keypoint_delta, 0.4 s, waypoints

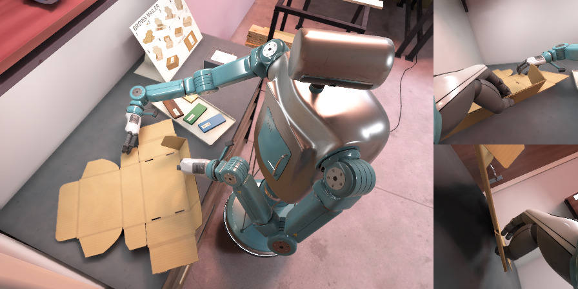R -308 919 581, -34 73 -60, 19 -57 -80, 28, tips 15 26 124, 21 68 125, 4 69 125. L -61 825 467, -26 82 51, 97 21 16, 0, tips 13 -33 123, 20 -45 122, 5 -47 123. Base. Camera 957, 4 83 55, 100 -5 0

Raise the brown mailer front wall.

R504500495497502506498497498t500500500i500500500m500500500 L500500500500500500500500500t506471488i500512493m501511492 B500500500
